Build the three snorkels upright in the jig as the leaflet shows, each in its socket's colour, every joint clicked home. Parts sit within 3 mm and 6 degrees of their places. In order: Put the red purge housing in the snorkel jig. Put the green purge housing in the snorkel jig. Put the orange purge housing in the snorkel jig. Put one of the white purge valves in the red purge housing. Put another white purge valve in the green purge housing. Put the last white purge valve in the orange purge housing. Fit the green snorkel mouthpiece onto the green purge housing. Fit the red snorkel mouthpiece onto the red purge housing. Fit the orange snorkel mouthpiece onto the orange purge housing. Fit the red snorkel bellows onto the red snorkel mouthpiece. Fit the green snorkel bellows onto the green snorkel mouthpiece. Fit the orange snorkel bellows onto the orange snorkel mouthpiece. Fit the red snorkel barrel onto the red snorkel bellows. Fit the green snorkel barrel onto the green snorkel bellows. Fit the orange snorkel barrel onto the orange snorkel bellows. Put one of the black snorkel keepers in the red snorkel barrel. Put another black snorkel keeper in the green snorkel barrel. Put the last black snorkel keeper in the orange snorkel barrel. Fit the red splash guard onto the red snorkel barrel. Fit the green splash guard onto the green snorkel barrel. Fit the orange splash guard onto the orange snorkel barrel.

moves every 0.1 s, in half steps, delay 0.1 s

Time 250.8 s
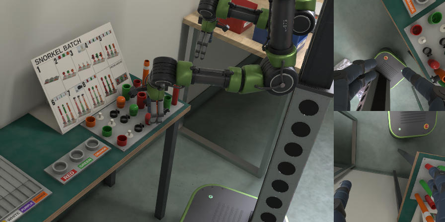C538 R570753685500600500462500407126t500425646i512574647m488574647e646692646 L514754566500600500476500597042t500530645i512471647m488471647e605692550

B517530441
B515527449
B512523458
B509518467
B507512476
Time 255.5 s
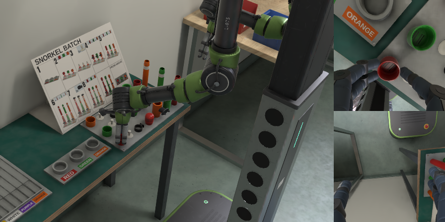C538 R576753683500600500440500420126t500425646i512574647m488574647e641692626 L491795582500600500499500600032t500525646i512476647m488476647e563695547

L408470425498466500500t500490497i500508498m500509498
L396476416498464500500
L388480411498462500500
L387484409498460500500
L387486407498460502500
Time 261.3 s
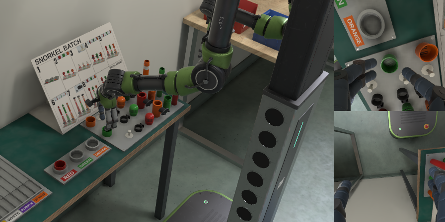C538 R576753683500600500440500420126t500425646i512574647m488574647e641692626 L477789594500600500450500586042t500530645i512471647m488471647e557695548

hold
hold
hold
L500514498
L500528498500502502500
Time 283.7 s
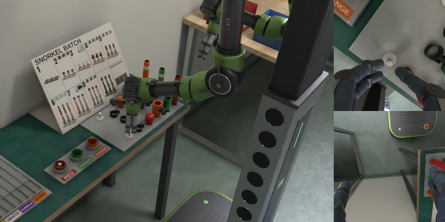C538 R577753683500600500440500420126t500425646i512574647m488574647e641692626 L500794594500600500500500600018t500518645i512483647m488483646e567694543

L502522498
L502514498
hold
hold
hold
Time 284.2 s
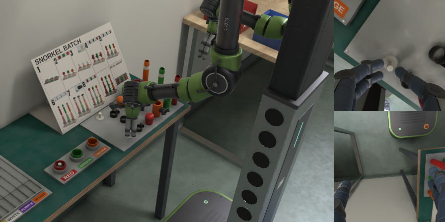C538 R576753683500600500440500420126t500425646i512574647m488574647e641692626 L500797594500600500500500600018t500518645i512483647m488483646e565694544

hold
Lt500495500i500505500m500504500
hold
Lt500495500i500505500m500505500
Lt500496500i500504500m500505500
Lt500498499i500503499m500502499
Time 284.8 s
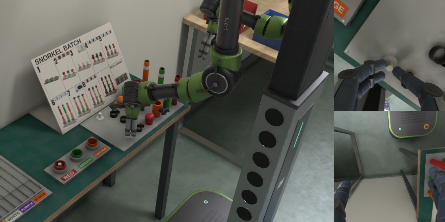C538 R576753683500600500440500420126t500425646i512574647m488574647e641692626 L500797594500600500500500600009t500513645i512487647m488487646e565694544

Lt500494498i500505498m500504499
L496488496t500495498
L489470489500502500500
L468456473498506500500i500505499
L440454449498510500500
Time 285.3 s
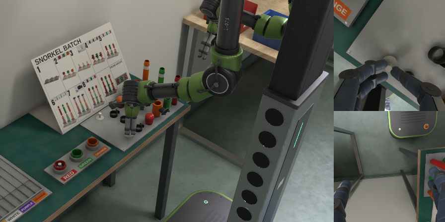C538 R576753683500600500440500420126t500425646i512574647m488574647e641692626 L499795593500600500501500600004t500511645i512488647m488491645e565694544

L413460429496514500500i500506498
L394466414496518500500
L385470407496520500500
L383472405496520500500
L383476403496520502500
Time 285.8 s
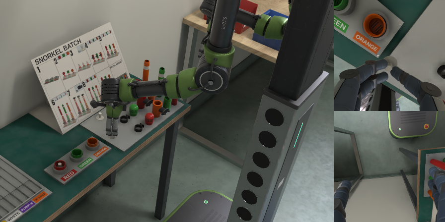C538 R576753683500600499440500420126t500425646i512574647m488574647e641692626 L482788580500600499511501599003t500511645i512489647m488492645e558695548

L383480405494520502500
L391484409494518502500
L402486418496516500500
L423496436496512500500
L449512456498510500500
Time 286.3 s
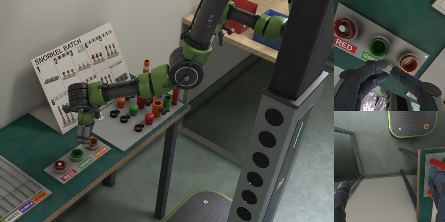C538 R576753683500600500440500420126t500425646i512574647m488574647e641692626 L460785563499600496523504597003t500511645i512489647m488492645e538693549

L474520476
L489516489
hold
hold
hold
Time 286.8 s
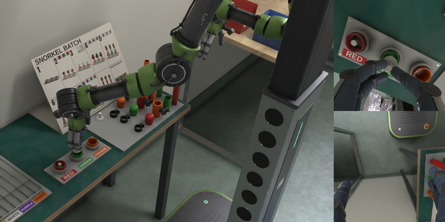C538 R576753683500600500440500420126t500425646i512574647m488574647e641692626 L455788559499600496526504596003t500511645i512489647m488492645e528691547

hold
L502504500
L502512500498500502500
L502518500
L502522500
L502524500
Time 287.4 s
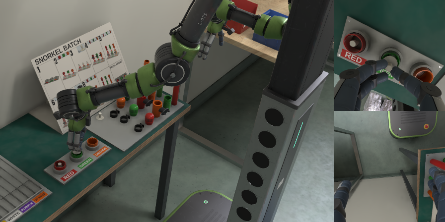C538 R576753683500600500440500420126t500425646i512574647m488574647e641692626 L455789559498600495526505596003t500511645i512489647m488492645e527690548

L502524500
L502518500
hold
hold
hold
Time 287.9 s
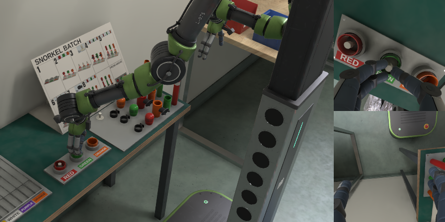C538 R576753683500600500440500420126t500425646i512574647m488574647e641692626 L455794559498600495526506596003t500511645i512489647m488492645e524689547

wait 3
L502498500t500499500i500503499
L502496500t500499500i500501500
Lt500502500i500498500m500498500
L502492500t500503500i500497500m500497500
L504476504t500504500i500496500m500495500
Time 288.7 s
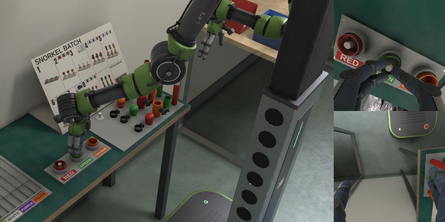C538 R576753683500600500440500420126t500425646i512574647m488574647e641692626 L455793559498600495526506596005t500511645i512488647m488491645e524689548

L505460514502498500500t500505500i500495500m500494501
L515460545502494500500t500504500m500494501
L522470580502490500500
L530484611502486500500t500502500i500500499
L532494627504484498500
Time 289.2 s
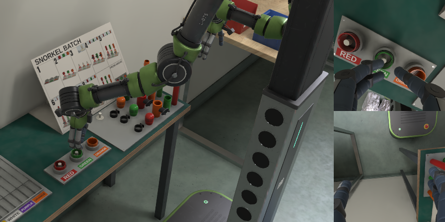C538 R576753683500600500440500420126t500425646i512574647m488574647e641692626 L456789562498600495525505597016t500517645i512482647m488485646e530691549

L534498633504482498500m500499500
L536500635504482498500
L536500635504482500500
L536500635506482500500
L536500631506482500500
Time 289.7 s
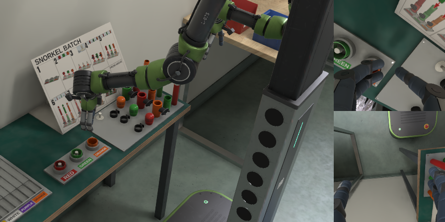C538 R576753683500600500440500420126t500425646i512574647m488574647e641692626 L462788588500600496513504599018t500518645i512483646m488483646e535692554

L534502625506484500500
L531502613504486500500
L527504596504488500500
L519514570
L513522543502494500500
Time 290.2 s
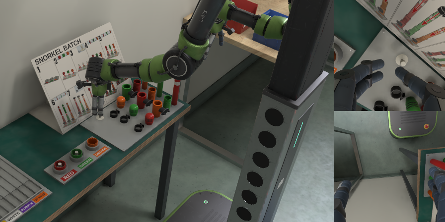C538 R576753683500600500440500420126t500425646i512574647m488574647e641692626 L468788612500600498503502600018t500518645i512483646m488483646e536692559

L506520521
hold
hold
hold
hold
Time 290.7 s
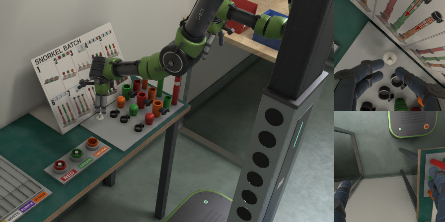C538 R576753683500600500440500420126t500425646i512574647m488574647e641692626 L470791617500600499500501600018t500518645i512483646m488483646e534691562

L500512498502500500500
L500524498
L500532498
L500532500502500500500
L500522500
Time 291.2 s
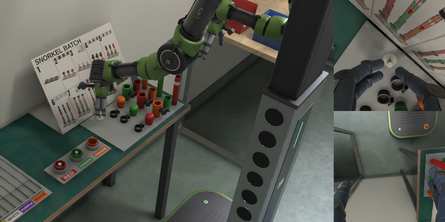C538 R576753683500600500440500420126t500425646i512574647m488574647e641692626 L470795617500600500500500600018t500518645i512483646m488483646e532691563

L500512500
hold
hold
hold
hold
Lt500496500i500504500m500504500
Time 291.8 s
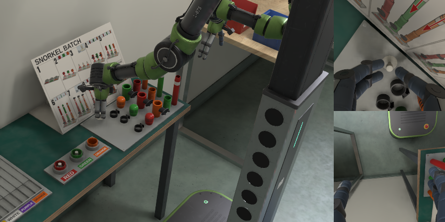C538 R576753683500600500440500420126t500425646i512574647m488574647e641692626 L469797617500600501500499600018t500518645i512483646m488483646e529690564

hold
Lm500504500
Lt500496500i500504500m500504500
L502498498t500500501i500499500m500501500
Lt500497499i500502499m500503499
Lt500498500i500502500m500502500
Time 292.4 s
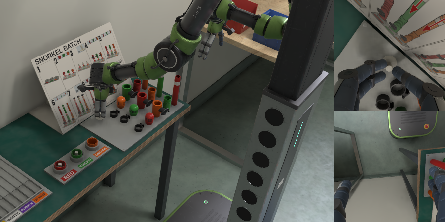C538 R576753683500600500440500420126t500425646i512574647m488574647e641692626 L469797617500600501500499600009t500514645i512488646m488487646e529690564

Lt500497499i500502500
Lt500496498i500503499m500503499
hold
L500490494t500496499i500504499m500503499
L501470486500504500500
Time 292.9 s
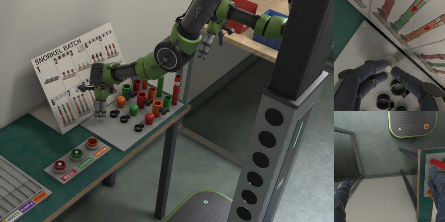C538 R576753683500600500440500420126t500425646i512574647m488574647e641692626 L469797617500600501500499600004t500511644i512488646m488491645e529690564

L499458460498510502500
L498456424498518502500i500505498
L496460389496526502500i500506498
L496464367496530500500
L495468359494532500500
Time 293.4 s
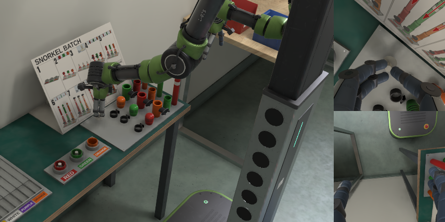C538 R576753683500600499440500420126t500425646i512574647m488574647e641692626 L469792611499600500506500600003t500510645i512488646m488493645e536692558

L497472359494532500500
L496474367494532500500
L497478379496528502500
L497490404496524502500
L499508434
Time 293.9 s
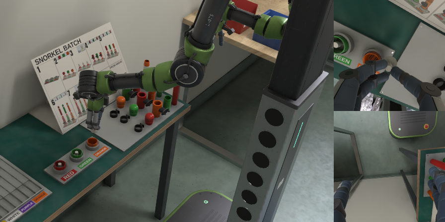C538 R576753683500600499440500420126t500425646i512574647m488574647e641692626 L468786585499600497526503597003t500510645i512488646m488493645e541694552

L501518464
L501516484498504500500
hold
hold
hold
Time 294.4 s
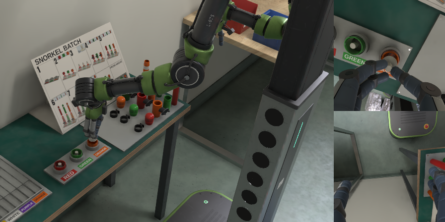C538 R576753683500600500440500420126t500425646i512574647m488574647e641692626 L467788575498600496534504594003t500510645i512488646m488493645e540694551

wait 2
L500506500
L500512502500500498500
L500518502
L500522502
L500524500
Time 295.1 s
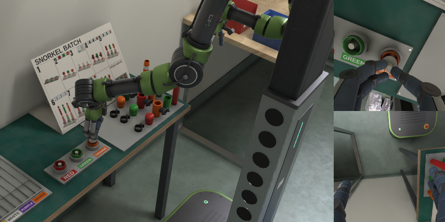C538 R576753683500600500440500420126t500425646i512574647m488574647e641692626 L467789575498600496534504594003t500510645i512488646m488493645e538693551

L502524500
hold
hold
hold
hold
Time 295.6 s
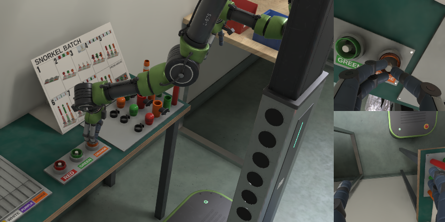C538 R576753683500600500440500420126t500425646i512574647m488574647e641692626 L467793575499600496534504594003t500510645i512488646m488493645e535693551

L502500498
hold
Lt500498499i500504498
L502498500t500499500i500502500
L502496500t500501500i500499500m500499500
Lt500502500i500498500m500497500
L502492500t500504500i500497500m500496500
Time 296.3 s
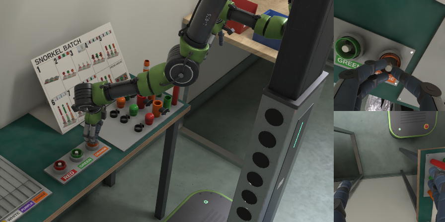C538 R576753683500600500440500420126t500425646i512574647m488574647e641692626 L467793575499600496534504594004t500511645i512487647m488492645e535693551

L504474506t500505500i500496500m500495500
L508456521t500512500i500488500m500486501
L518452556500498500500t500516500i500485500m500482501
L531460593i500488500m500485501
L541470621502496500500m500491501
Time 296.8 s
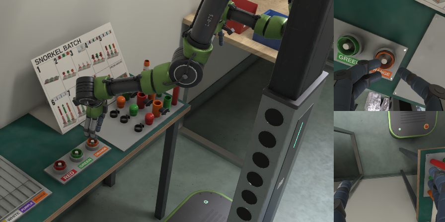C538 R576753683500600500440500420126t500425646i512574647m488574647e641692626 L468788579499600496534504594032t500525645i512475647m488477646e539693551

L546476638502496500500
L549480646504494500500
L547480648504494498500m500499500
L549480648
L547480648504496498500
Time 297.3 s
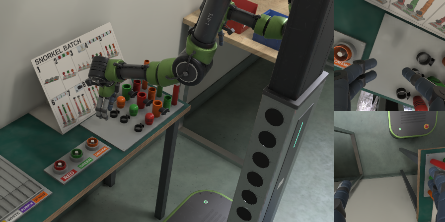C538 R576753683500600500440500420126t500425646i512574647m488574647e641692626 L476784602499600496532504595042t500530645i512471647m488471647e543694555

L549480648504496498500
L551482648506494500500
L549482646
L547482642504494500500
L542484630504496498500
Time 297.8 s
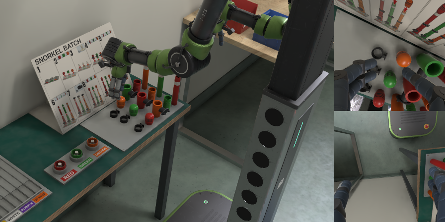C538 R576753683500600500440500420126t500425646i512574647m488574647e641692626 L485780633499600498528502596042t500530645i512471647m488471647e540693562

L537488613504496498500
L528502582
L520516554
hold
L507512511
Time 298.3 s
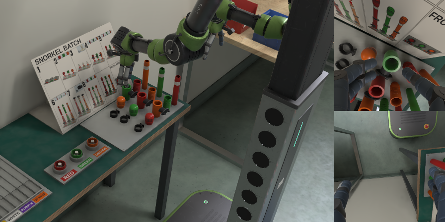C538 R576753683500600499440500420126t500425646i512574647m488574647e641692626 L491781652500600499526500596042t500530645i512471647m488471647e536690573

L502504502
hold
hold
hold
L500512498
L500526498500498500500
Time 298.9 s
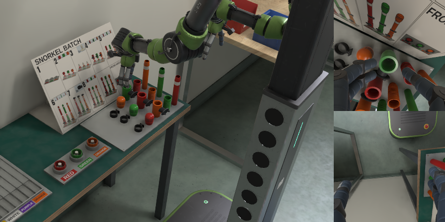C538 R577753683500600499440500420126t500425646i512574647m488574647e641692626 L492782653500600500526500596042t500530645i512471647m488471647e536689574

L500534498
L500534498
L500524498
L500514498
hold
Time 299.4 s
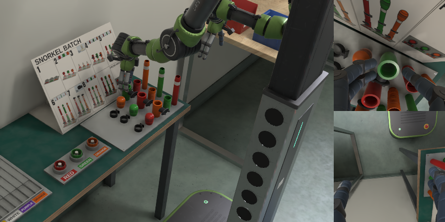C538 R576753683500600499440500420126t500425646i512574647m488574647e641692626 L491787653500600500526500597042t500530645i512471647m488471647e533688577

hold
hold
hold
Lt500493501i500505500m500505500
L502496498t500490501
L502494498t500496500i500505500m500505500
